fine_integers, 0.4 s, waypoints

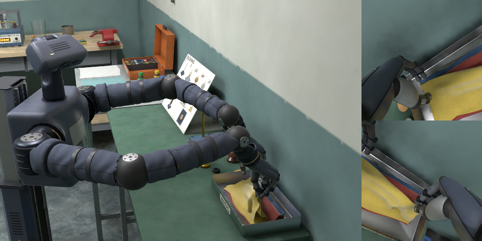R 721 -114 106, -9 1 -100, 93 35 -8, 0, tips 17 40 125, 25 51 126, 6 47 125, -10 43 56, -22 42 51. L 694 78 76, -11 -10 -99, -93 -35 14, 33, tips 15 -22 125, 24 -71 126, 6 -71 126, -10 -40 66, -22 -39 59. Base. Camera 660 -1355 843, -13 92 -37, 99 13 -2
72128,-11423,10640,-17390,-25191,723,0,1730,4023,12494,2474,5063,12582,603,4652,12547,-973,4287,5582,-2219,4201,5067,69432,7840,7626,24719,-16955,-489,3345,1550,-2233,12461,2352,-7069,12563,629,-7086,12550,-985,-3999,6589,-2164,-3902,5941,0,0,0

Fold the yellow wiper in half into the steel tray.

72923,-11241,9445,-17370,-25198,736,47,2128,8480,9707,1642,2756,11373,300,2553,11049,-982,4302,5583,-2187,4206,5053,69447,7846,7614,24719,-16954,-491,3352,1542,-2205,12459,2388,-7125,12560,632,-7079,12553,-990,-4046,6571,-2117,-3922,5908,1,0,-1
